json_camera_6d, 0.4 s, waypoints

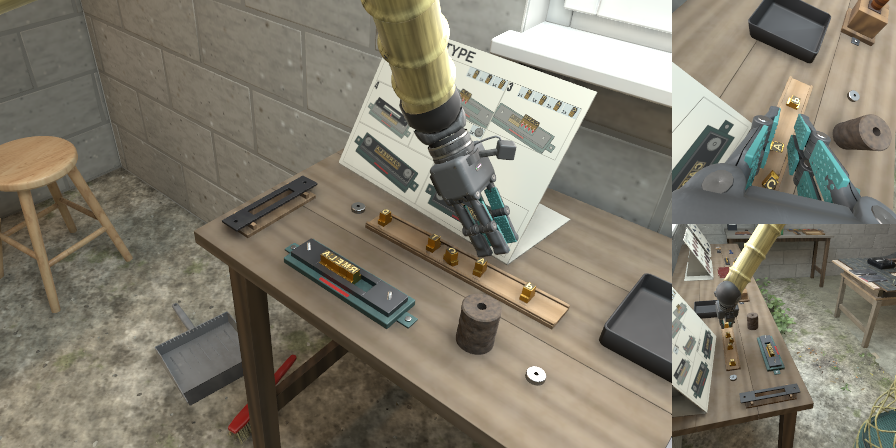R 243 22 918, 46 86 23, -58 49 -65, 22. Base. Camera 1416, 0 -79 -61
{"arm": {"position": [0.243, 0.022, 0.918], "rotation": [0.670, -0.169, -0.723, -0.580, 0.490, -0.651], "gripper": 0.022}, "base": [0.000, 0.000, 0.000]}

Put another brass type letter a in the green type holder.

{"arm": {"position": [0.241, 0.051, 0.937], "rotation": [0.658, -0.158, -0.737, -0.601, 0.480, -0.639], "gripper": 0.022}, "base": [0.000, 0.000, 0.000]}
